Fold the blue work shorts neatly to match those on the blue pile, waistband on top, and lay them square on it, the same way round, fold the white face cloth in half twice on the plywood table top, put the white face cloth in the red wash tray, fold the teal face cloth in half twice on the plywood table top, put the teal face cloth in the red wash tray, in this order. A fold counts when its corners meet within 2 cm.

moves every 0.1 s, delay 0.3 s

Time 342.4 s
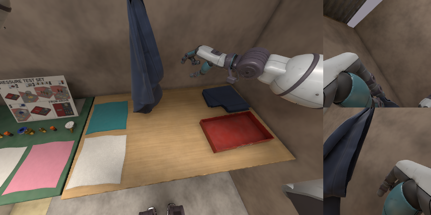C551 R537579379452577542443436551037t521518653i521598655m509554593e668556273 L481506369566571525434571474000t520453654i531436655m506439654e355546287

hold
hold
hold
hold
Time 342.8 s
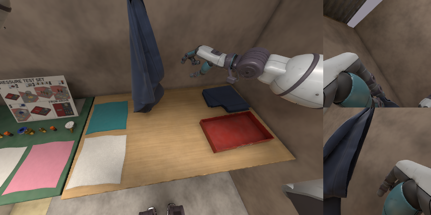C551 R537579379452577542443436551037t521518653i521598655m509554593e668556273 L481506369566571525434571474000t520453654i531436655m506439654e355546287

hold
hold
hold
hold
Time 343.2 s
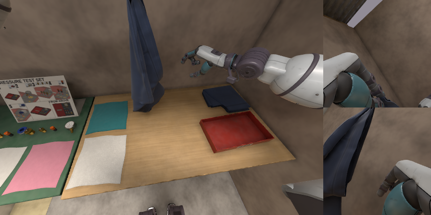C551 R537579379452577542443436551037t521518653i521598655m509554593e668556273 L481506369566571525434571474000t520453654i531436655m506439654e355546287

hold
hold
hold
hold
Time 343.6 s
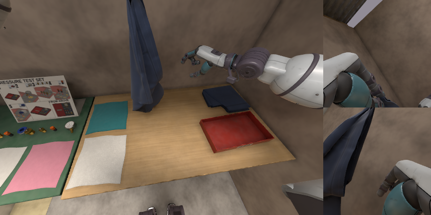C551 R537579379452577542443436551037t521518653i521598655m509554593e668556273 L481506369566571525434571474000t520453654i531436655m506439654e355546287

hold
hold
hold
hold
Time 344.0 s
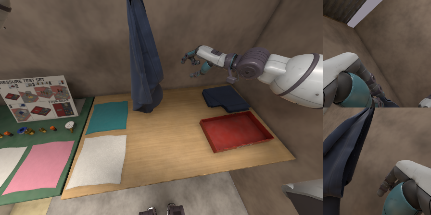C551 R537579379452577542443436551037t521518653i521598655m509554593e668556273 L481506369566571525434571474000t520453654i531436655m506439654e355546287

hold
hold
hold
hold
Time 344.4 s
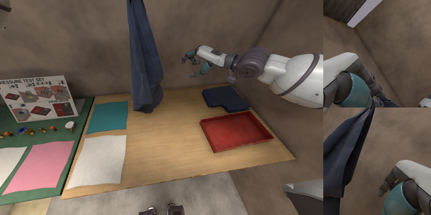C551 R537579379452577542443436551037t521518653i521598655m509554593e668556273 L481506369566571525434571474000t520453654i531436655m506439654e355546287

hold
hold
hold
hold
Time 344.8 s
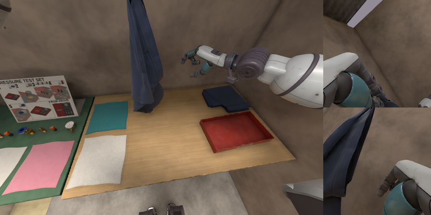C551 R537579379452577542443436551037t521518653i521598655m509554593e668556273 L481506369566571525434571474000t520453654i531436655m506439654e355546287

hold
hold
hold
hold
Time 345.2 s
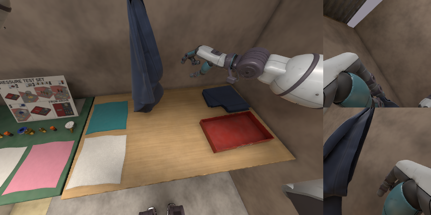C551 R537579379452577542443436551037t521518653i521598655m509554593e668556273 L481506369566571525434571474000t520453654i531436655m506439654e355546287

hold
hold
hold
hold
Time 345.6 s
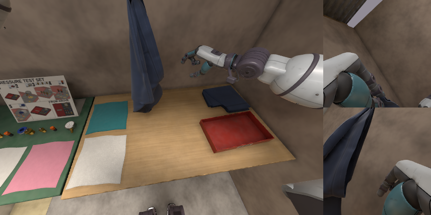C551 R537579379452577542443436551037t521518653i521598655m509554593e668556273 L481506369566571525434571474000t520453654i531436655m506439654e355546287

hold
hold
hold
hold
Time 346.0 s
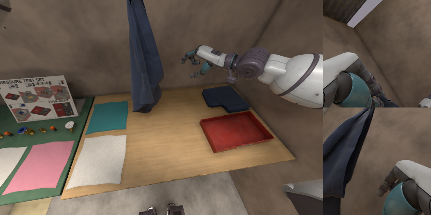C551 R537579379452577542443436551037t521518653i521598655m509554593e668556273 L481506369566571525434571474000t520453654i531436655m506439654e355546287

hold
hold
hold
hold
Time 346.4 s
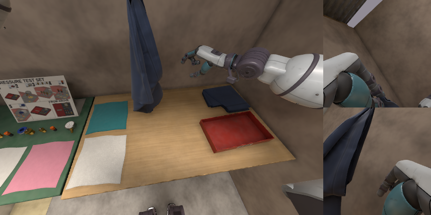C551 R537579379452577542443436551037t521518653i521598655m509554593e668556273 L481506369566571525434571474000t520453654i531436655m506439654e355546287

hold
hold
hold
hold
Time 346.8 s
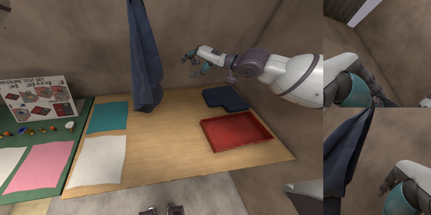C551 R537579379452577542443436551037t521518653i521598655m509554593e668556273 L481506369566571525434571474000t520453654i531436655m506439654e355546287

hold
hold
hold
hold
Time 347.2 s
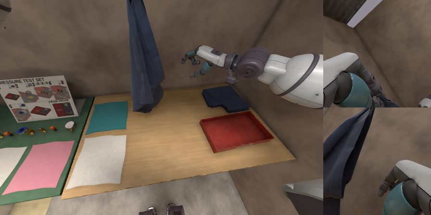C551 R537579379452577542443436551037t521518653i521598655m509554593e668556273 L481506369566571525434571474000t520453654i531436655m506439654e355546287

hold
hold
hold
hold
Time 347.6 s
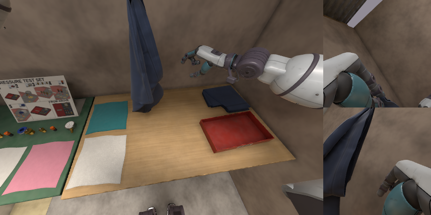C551 R537579379452577542443436551037t521518653i521598655m509554593e668556273 L481506369566571525434571474000t520453654i531436655m506439654e355546287

hold
hold
hold
hold
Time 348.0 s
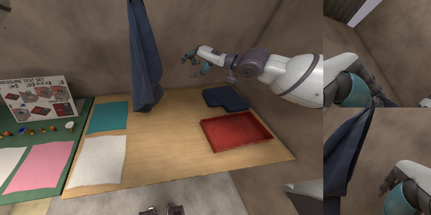C551 R537579379452577542443436551037t521518653i521598655m509554593e668556273 L481506369566571525434571474000t520453654i531436655m506439654e355546287

hold
hold
hold
hold
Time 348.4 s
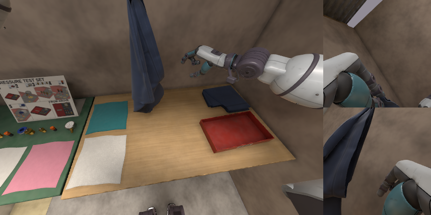C551 R537579379452577542443436551037t521518653i521598655m509554593e668556273 L481506369566571525434571474000t520453654i531436655m506439654e355546287

hold
hold
hold
hold
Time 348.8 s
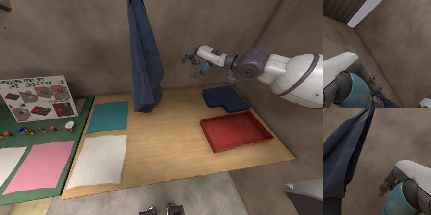C551 R537579379452577542443436551037t521518653i521598655m509554593e668556273 L481506369566571525434571474000t520453654i531436655m506439654e355546287

hold
hold
hold
hold
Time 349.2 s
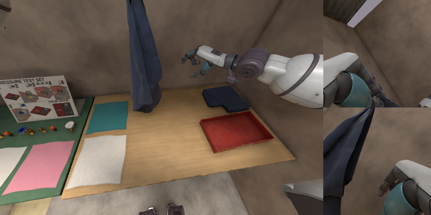C551 R537579379452577542443436551037t521518653i521598655m509554593e668556273 L481506369566571525434571474000t520453654i531436655m506439654e355546287

hold
hold
hold
hold
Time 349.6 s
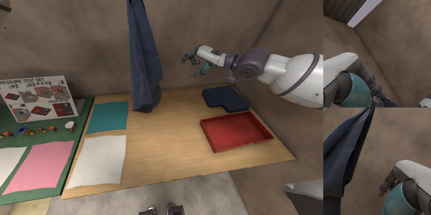C551 R537579379452577542443436551037t521518653i521598655m509554593e668556273 L481506369566571525434571474000t520453654i531436655m506439654e355546287

hold
hold
hold
hold
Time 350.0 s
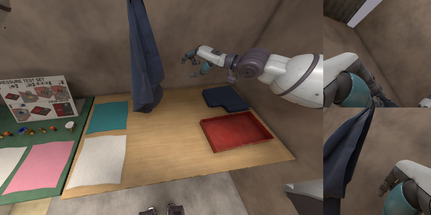C551 R537579379452577542443436551037t521518653i521598655m509554593e668556273 L481506369566571525434571474000t520453654i531436655m506439654e355546287

hold
hold
hold
hold
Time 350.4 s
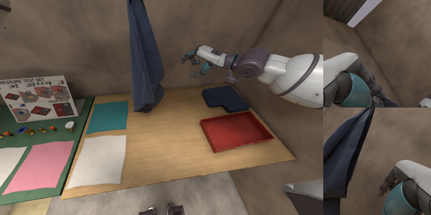C551 R537579379452577542443436551037t521518653i521598655m509554593e668556273 L481506369566571525434571474000t520453654i531436655m506439654e355546287

hold
hold
hold
hold
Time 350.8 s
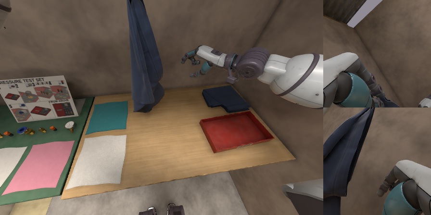C551 R537579379452577542443436551037t521518653i521598655m509554593e668556273 L481506369566571525434571474000t520453654i531436655m506439654e355546287

hold
hold
hold
hold
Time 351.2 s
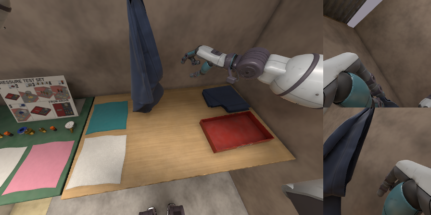C551 R537579379452577542443436551037t521518653i521598655m509554593e668556273 L481506369566571525434571474000t520453654i531436655m506439654e355546287

hold
hold
hold
hold
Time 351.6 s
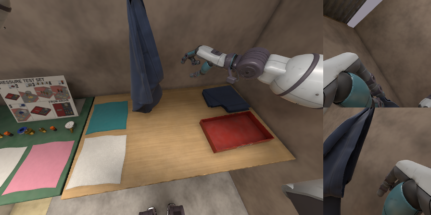C551 R537579379452577542443436551037t521518653i521598655m509554593e668556273 L481506369566571525434571474000t520453654i531436655m506439654e355546287

hold
hold
hold
hold
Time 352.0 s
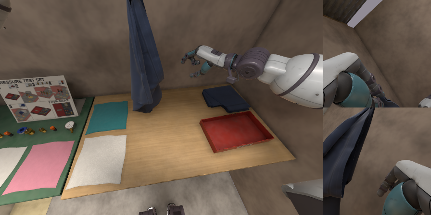C551 R537579379452577542443436551037t521518653i521598655m509554593e668556273 L481506369566571525434571474000t520453654i531436655m506439654e355546287

hold
hold
hold
hold
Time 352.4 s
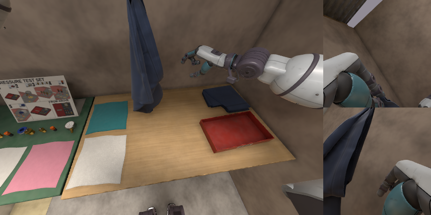C551 R537579379452577542443436551037t521518653i521598655m509554593e668556273 L481506369566571525434571474000t520453654i531436655m506439654e355546287

hold
hold
hold
hold
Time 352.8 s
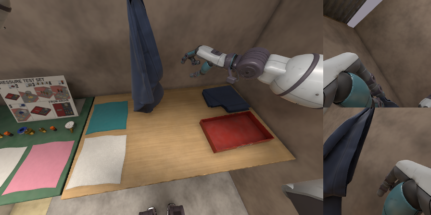C551 R537579379452577542443436551037t521518653i521598655m509554593e668556273 L481506369566571525434571474000t520453654i531436655m506439654e355546287

hold
hold
hold
hold
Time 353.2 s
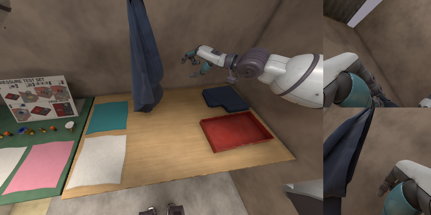C551 R537579379452577542443436551037t521518653i521598655m509554593e668556273 L481506369566571525434571474000t520453654i531436655m506439654e355546287

hold
hold
R499501502497500501500
R498501505494498502500
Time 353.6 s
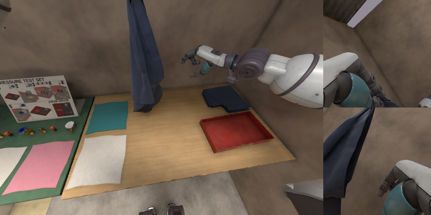C551 R537579379452577542443436551037t521518653i521598655m509554593e668556273 L481506369566571525434571474000t520453654i531436655m506439654e355546287

R498501508491497503500
R498501510489496503500
R496502511486495504500
R494502511485494505500
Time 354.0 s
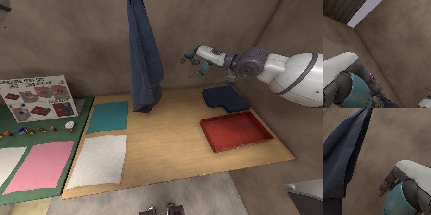C551 R536579380450578538443437553037t521518653i521598655m509554593e667556274 L481506369566571525434571474000t520453654i531436655m506439654e355546287

R494502511484494505500e488507521
R493503511484494505500e487507522
R493502511484495505500
R492504510484495505500
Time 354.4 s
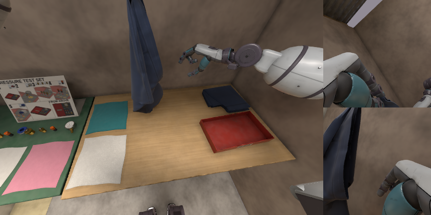C551 R535580384444580520443445560037t521518653i521598655m509554593e664557281 L481506369566571525434570474000t520453654i531436655m506439654e355546287

R492503509484494505500
R491504509484494505500
R491505508484495505500
R490504507484495505500
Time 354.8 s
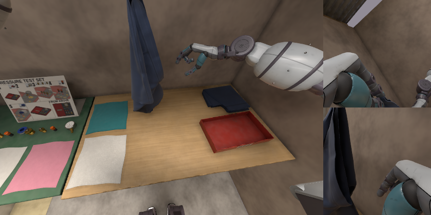C551 R531582387437578496441456568037t521518653i521598655m509554593e658561290 L481507370566571525434570474000t520453654i531436655m506439654e355546287

R490504506484494505500
R490505506484494505500
R490506505484495505500e483508518
R489506504484495505500e483507517
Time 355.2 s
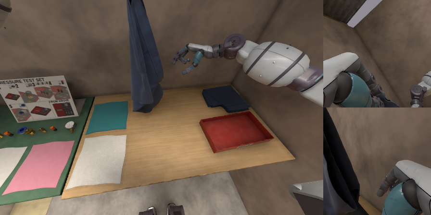C551 R527583390433569472438468572037t521518653i521598655m509554593e651567299 L481507369566571525434570474000t520453654i531436655m506439654e355546287

R489506503485494505500
R488506503485494505500
R486507502484495504500
R485507502484495504500
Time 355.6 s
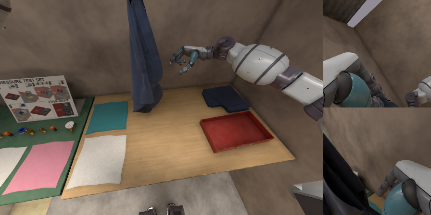C551 R523585391431554452434480573037t521518653i521598655m509554593e643571307 L481507369566571525434570474000t520453654i531436655m506439654e355546287

R485507501485495504500e476522512
R486506500487495504500e476526509
R489505500490496504500e481522506
R492503500493497503500e486514504
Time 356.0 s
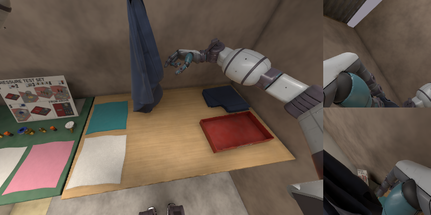C551 R517587391432536436429492570037t521518653i521598655m509554593e634576314 L481507369566571525434570474000t520453654i531436655m506439654e355546287

Re493508502
hold
hold
R500500500
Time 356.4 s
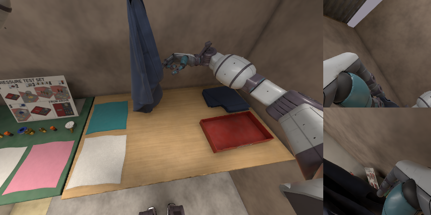C551 R513589391435522427426499567037t521518653i521598655m509554593e626585317 L481507370566571525434570474000t520453654i531436655m506439654e355546287

hold
hold
hold
hold
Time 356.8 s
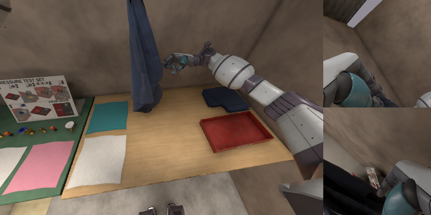C551 R512589391435521427425499566037t521518653i521598655m509554593e625585317 L481506369566571525434571474000t520453654i531436655m506439654e355546287

hold
hold
hold
hold
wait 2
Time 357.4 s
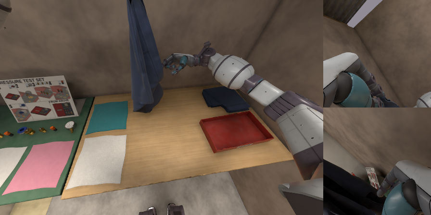C551 R512589391435521427425499566037t521518653i521598655m509554593e625586317 L481507369566571525434571474000t520453654i531436655m506439654e355546287

hold
hold
hold
hold
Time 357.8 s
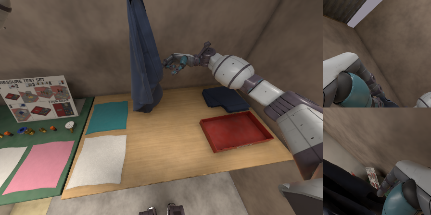C551 R512589391435521427425499566037t521518653i521598655m509554593e625585317 L481507369566571525434571474000t520453654i531436655m506439654e355546287

hold
R497502495
R493504490
R492505487
R492504488
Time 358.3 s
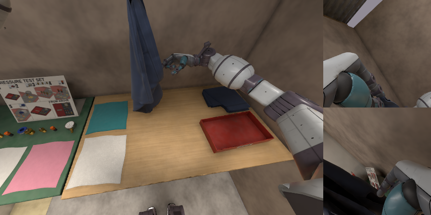C551 R512589391435521427425499566037t521518653i521598655m509554593e625585317 L481507369566571525434571474000t520453654i531436655m506439654e355546287

R492504488
R491505488499500500500
R491505488
R492504489
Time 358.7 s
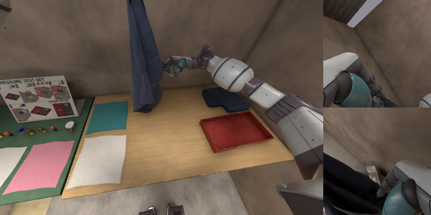C551 R509591386435521427425499566037t521518653i521598655m509554593e626587315 L481507369566571525434571474000t520453654i531436655m506439654e355546287

R496502493
hold
hold
R500500500
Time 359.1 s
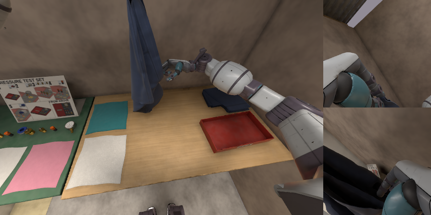C551 R505593381435521427425500566037t521518653i521598655m509554593e627589313 L481507369566571525434571474000t520453654i531436655m506439654e355546287

hold
Rt500504500i500497500
Rt500506500i500494500
Rt500506500
Rt500505500i500494500
Rt500504500i501493500
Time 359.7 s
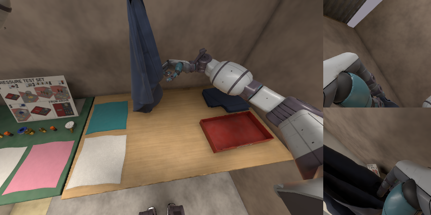C551 R505593381435521427425500566037t521519653i521597655m509554593e628589313 L481507369566571525434571474000t520453654i531436655m506439654e355546287

Rt500504500i501493500
Rt500504500i501493500
Rt501504500i501493500
Rt500505500i501493500
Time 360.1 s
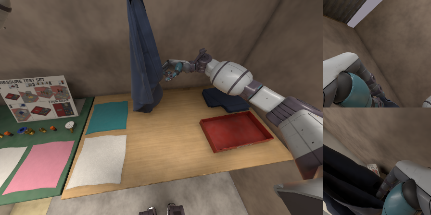C551 R505593381435521427425500566026t521526653i522589655m509554593e628589313 L481507369566571525434571474000t520453654i531436655m506439654e355546287

Rt500505500i501493500
Rt500505500i501494500
Rt500505500i501494500
Rt500505500i501494500
